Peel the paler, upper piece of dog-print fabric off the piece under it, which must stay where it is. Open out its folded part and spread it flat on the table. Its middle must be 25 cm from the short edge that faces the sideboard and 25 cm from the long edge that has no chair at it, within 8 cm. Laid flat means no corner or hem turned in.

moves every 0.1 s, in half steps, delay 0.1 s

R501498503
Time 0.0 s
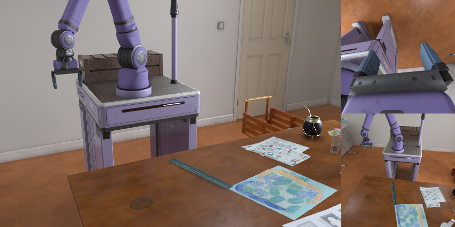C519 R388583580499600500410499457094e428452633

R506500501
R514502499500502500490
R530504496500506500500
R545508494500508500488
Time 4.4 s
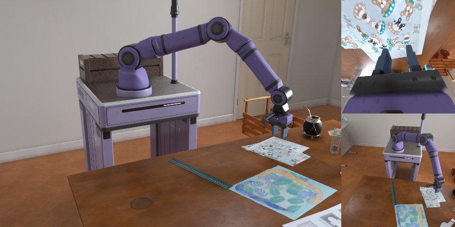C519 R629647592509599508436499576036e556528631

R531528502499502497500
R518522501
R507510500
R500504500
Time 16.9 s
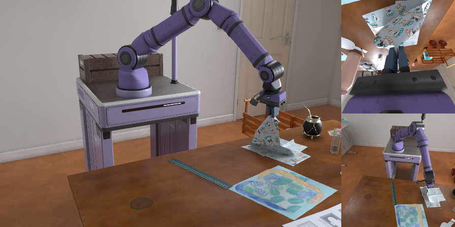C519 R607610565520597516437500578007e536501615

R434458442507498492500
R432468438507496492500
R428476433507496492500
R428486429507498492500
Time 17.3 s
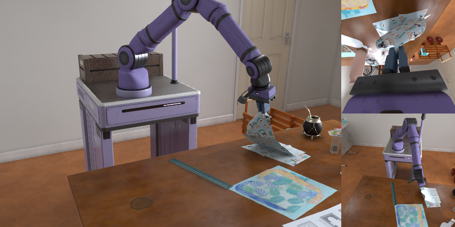C519 R592602552526594521435501576007e524494605

R428494429507496492500
R426498428506496494500
R425498430506498494500
R424500431507500492500
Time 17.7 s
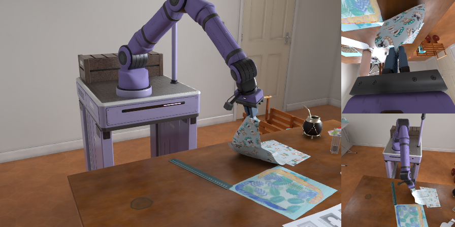C519 R576601536530592526433500575007e513494593

R423502433507500492500
R421502432507502492500
R420504434507502492500
R418508437507504492500
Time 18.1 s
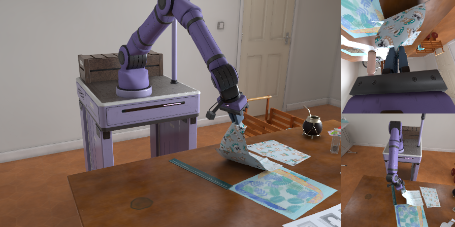C519 R559602521536588531434500575007e503497582

R418512442508506491500
R416514445510508487500
R415512447511510485500
R414514453514512483500
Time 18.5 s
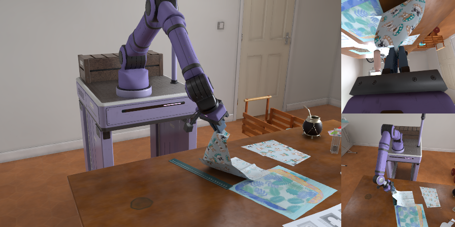C519 R540605507545583535438501578007e490502572

R412514457514514480500
R409518457515516478500
R412516461516516477500e427544458
R410518465515516474500e423548461
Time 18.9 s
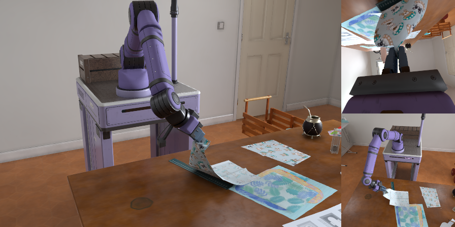C519 R521609498560570538447500585007e474510562

R409518469514516471500
R408522471514518471500
R407524472513518473500
R407526477513516473500
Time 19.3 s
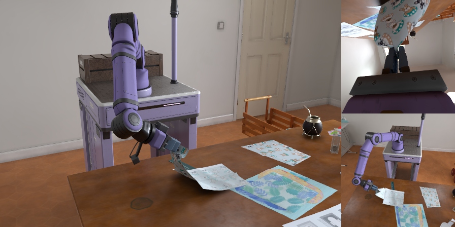C519 R503613491576554536457501590007e456520554

R406528479512516470500
R408530480510516471500
R405530480510516471500
R407532481510516471500
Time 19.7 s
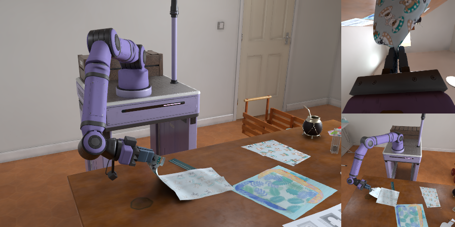C519 R480621486591531529470501595007e437534550

R406534483508516470500
R406534483508514470500
R409532482507512472500
R418530483506510473500
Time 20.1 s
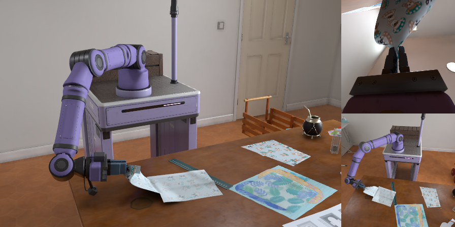C519 R458628482598507519481500598007e420553550

R427526486505510475500
R437522489503508479500
R452514491502506485500
R468510496501504489500
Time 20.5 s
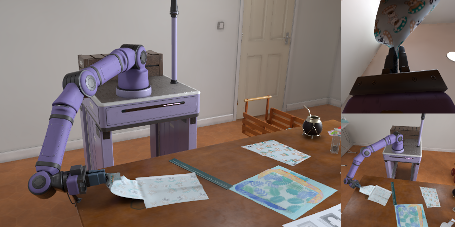C519 R443634478599490513487500599007e411574553

R480506498501502494500
R493502500
R499496502
hold
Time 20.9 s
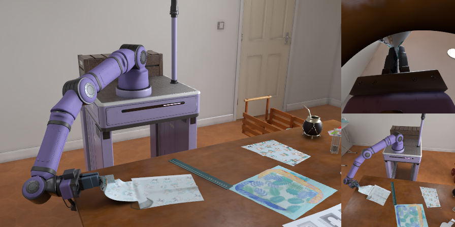C519 R439636478598486511488500599007e409582555

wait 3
R504498505
hold
R503496502
hold
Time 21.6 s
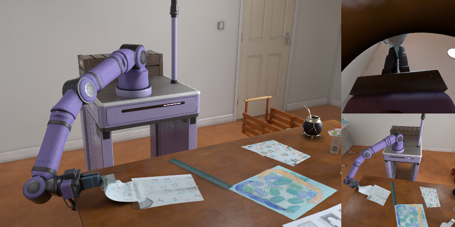C519 R439636478598486511488500599007e409582555

hold
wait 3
R498496503498500499518
R495496501498500499540
R492498502500500500540
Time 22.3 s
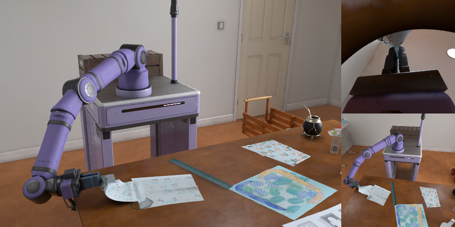C519 R439636478598486512488500599018e409582555

R489498503500500500526
R481494501
R476490498
R469482498500500504500
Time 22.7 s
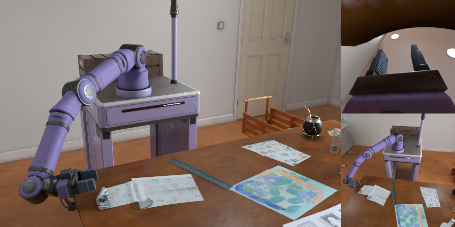C519 R435636477598486512488500599055e408584555

R464472498499502511500
R464454498498502520500
R470442499497500526500
R477432501496500528500
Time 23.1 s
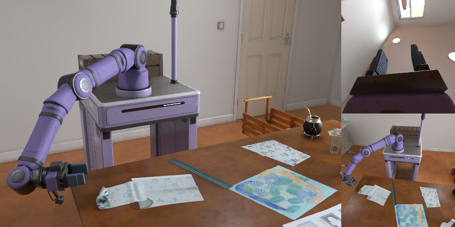C519 R428629477599497511489500599055e405577556

R484432500496500528500e504398498
R490440501497500521500e510416499
R495456501498498515500
R498476503500500509500
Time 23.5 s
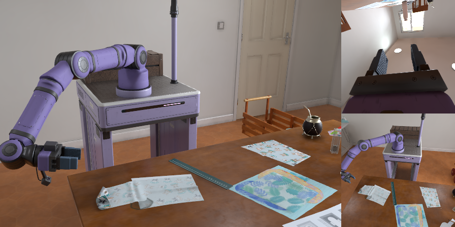C519 R425616476598514511489500599055e405555555

hold
R501496503
hold
hold
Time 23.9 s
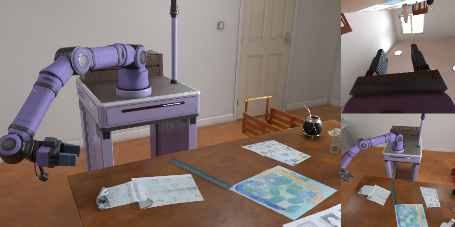C519 R424614476598517510489500599055e405551555

hold
R503500502496496502500
R507502504494492503496
R510504506489488507500
R512508507484484512495
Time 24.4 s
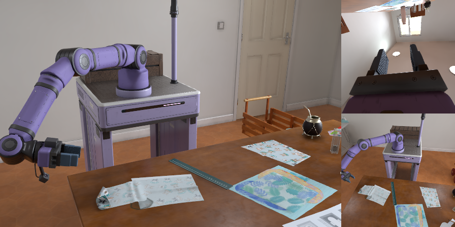C519 R425615476597519514485503599051e406552555

R518512508479478516500
R523516508476472518495
R526520510469468522500
R526522510467464522495
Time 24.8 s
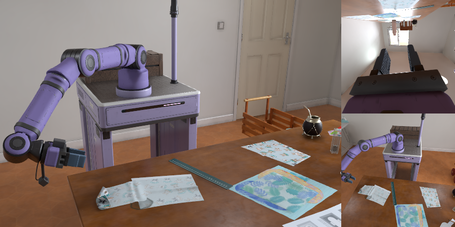C519 R429619478590535527466516593042e411553553

R526522508467464525500
R526522508467462525494
R526522508467464525500
R526522508465464526495
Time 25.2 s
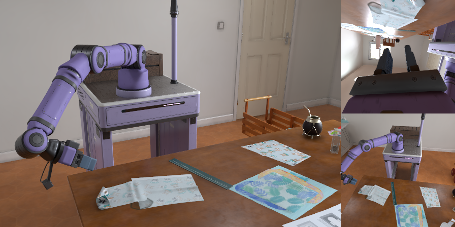C519 R435624479572558538438528573031e421549550

R524522507465462526500
R524522507467464525495
R525522505467464525500
R525518505465462526495
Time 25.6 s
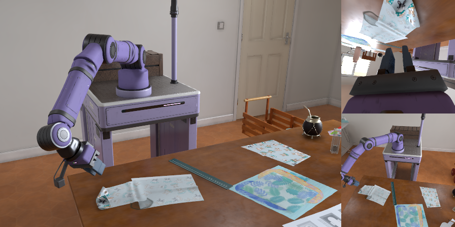C519 R440630480548579537416530545021e433539550

R524520502465462526500
R524520502467464525494
R524520502467464525500
R524520502467466525500
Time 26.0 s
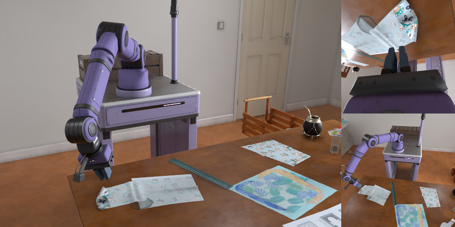C519 R445635480522594525403520512010e446528551

R524526502468468523500
R524534502473472519497
R523540504479476516500
R522542506483482513500
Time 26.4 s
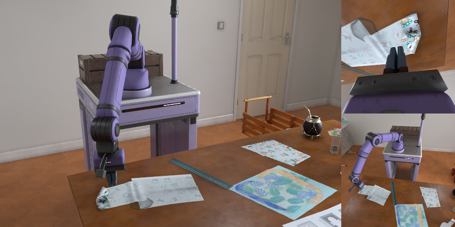C519 R451642479503600507401504486003e457522554

R518540505488488509500
R513536505493494505500
R509530505
R506520506
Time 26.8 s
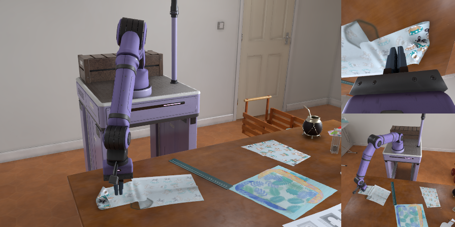C519 R454652480497600499402496478003e464525553

R502508504
hold
hold
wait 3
R497496501
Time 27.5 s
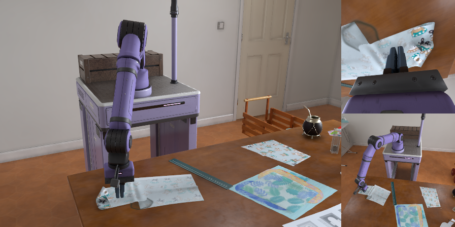C519 R455654480497600499402497478003e464527552

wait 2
R501498503
hold
R501500503
R499504502
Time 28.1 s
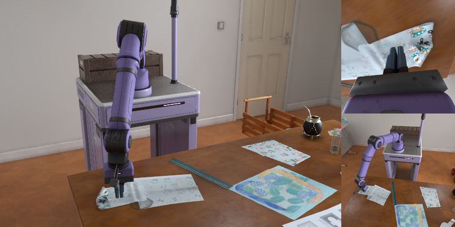C519 R454654480497600499402497478003e464527552

R499506502
R499506502
R501508503
R499508502
